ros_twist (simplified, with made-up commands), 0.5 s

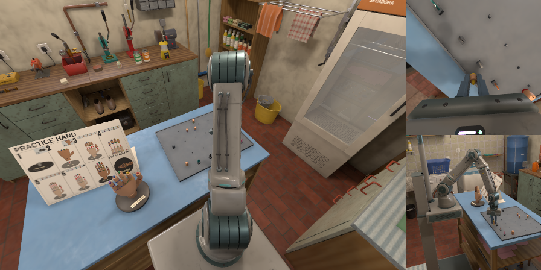R 393 -282 54, 0 -1 -100, 84 -55 0, 16. Base. Camera -9 109 777, 58 -35 -74, -51 -86 0

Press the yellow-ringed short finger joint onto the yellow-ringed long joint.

twist: {linear: {x: 0.025, y: 0.246, z: 0.110}, angular: {x: 0.00, y: 0.00, z: 0.44}}
gripper: {position: 0.000}
cmd_vel: {linear: {x: 0.000, y: 0.000}, angular: {z: 0.000}}
